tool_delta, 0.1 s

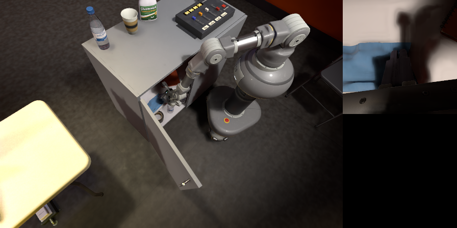R -28 1057 633, -54 76 36, 56 0 83, 2. Camera 1536, 5 90 42, 100 -5 0

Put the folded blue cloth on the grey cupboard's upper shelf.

R509496491500501500502
